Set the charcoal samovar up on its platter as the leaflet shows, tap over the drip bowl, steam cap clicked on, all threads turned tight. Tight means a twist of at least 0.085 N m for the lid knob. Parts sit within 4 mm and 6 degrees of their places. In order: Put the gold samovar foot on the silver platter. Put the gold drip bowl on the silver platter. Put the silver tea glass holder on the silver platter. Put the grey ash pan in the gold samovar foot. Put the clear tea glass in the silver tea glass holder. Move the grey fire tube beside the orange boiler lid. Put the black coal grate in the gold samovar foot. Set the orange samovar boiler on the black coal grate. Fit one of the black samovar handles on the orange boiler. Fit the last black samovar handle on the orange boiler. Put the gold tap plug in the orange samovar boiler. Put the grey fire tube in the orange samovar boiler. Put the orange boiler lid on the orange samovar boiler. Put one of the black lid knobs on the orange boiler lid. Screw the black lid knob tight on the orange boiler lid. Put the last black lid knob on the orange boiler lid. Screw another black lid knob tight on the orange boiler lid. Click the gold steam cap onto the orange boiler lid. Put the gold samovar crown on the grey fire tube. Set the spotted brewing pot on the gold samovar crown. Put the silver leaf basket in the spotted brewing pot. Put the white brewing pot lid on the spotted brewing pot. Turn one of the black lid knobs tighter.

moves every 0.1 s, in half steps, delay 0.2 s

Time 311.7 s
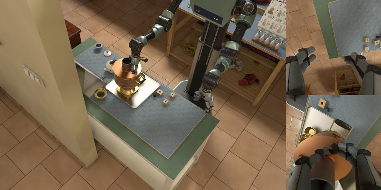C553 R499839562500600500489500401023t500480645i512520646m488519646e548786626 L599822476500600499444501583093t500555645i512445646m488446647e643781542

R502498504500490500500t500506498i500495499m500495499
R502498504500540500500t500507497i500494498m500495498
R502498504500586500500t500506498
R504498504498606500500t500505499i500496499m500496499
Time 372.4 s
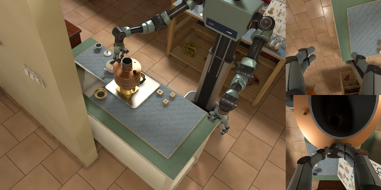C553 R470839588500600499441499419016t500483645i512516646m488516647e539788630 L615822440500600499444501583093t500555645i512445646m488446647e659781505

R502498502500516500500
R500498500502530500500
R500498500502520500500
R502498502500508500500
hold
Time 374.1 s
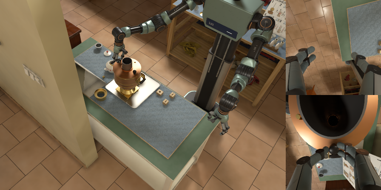C553 R470839588500600500430500428022t500480646i512518647m488519647e539788629 L615822440500600499444501583093t500555645i512445646m488446647e659781505

Rt500497500i500504500m500503500
Ri500502500
R504498502
R504492502
R504474502
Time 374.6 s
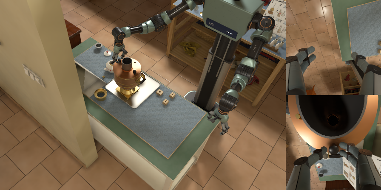C553 R470839588500600500431500428031t500475646i512523647m488523647e539788629 L615822440500600499444501583093t500555645i512445646m488446647e659781505

R502456502
R502448502
R502446502
R504452502
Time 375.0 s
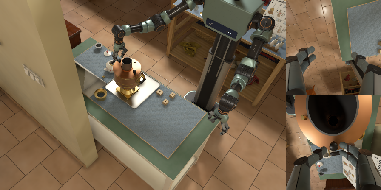C553 R470833588500600500431500428031t500475646i512523647m488523647e538787629 L615822440500600499444501583093t500555645i512445646m488446647e659781505

R504462502
R504478502
hold
hold
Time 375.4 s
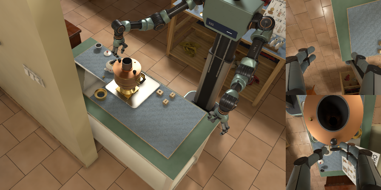C553 R470824588500600500431500428031t500475646i512523647m488523647e537784629 L615822440500600499444501583093t500555645i512445646m488446647e659781505

hold
B501497500
B504489500
B508479500
B511469500
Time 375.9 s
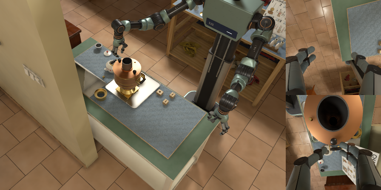C553 R470824589500600500431500428031t500475646i512523647m488523647e535784630 L615822440500600499445501583093t500555645i512445646m488446647e657781506

B514461500
B517454500
B519448501
B521441501
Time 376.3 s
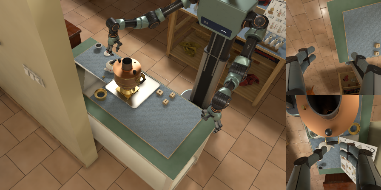C553 R458824593500600500431500428031t500475646i512523647m488523647e524784634 L603822444500600499444500583093t500555645i512445646m488446647e646780510

B522438501
R498500504 B522438500
B523437500
B522439500
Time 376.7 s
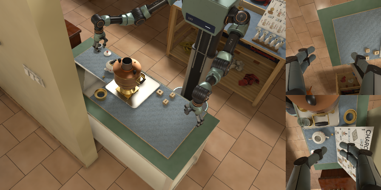C553 R430824603500600500431500428031t500475646i512523647m488523647e492784646 L575822455500600499444501583093t500555645i512445646m488446647e615781522

B521441500
B520445500
B517452501
B515459501
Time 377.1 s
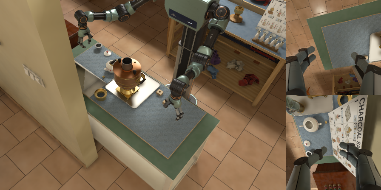C553 R405825612500600500431500428031t500475646i512523647m488523647e472784653 L551822464500600499444501583093t500555645i512445646m488446647e595781530

B512466500
B509476500
B505486500
B502494500
